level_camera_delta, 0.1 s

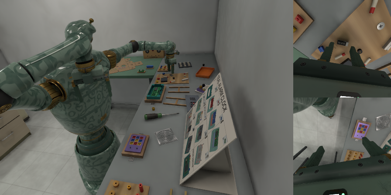R -254 322 593, -1 100 1, 98 1 19, 110. L 137 556 1314, 0 100 2, 40 2 -92, 47. Base. Camera 1404, -6 51 86, 99 12 0

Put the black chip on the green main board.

R500500500 L502508498 B500500500
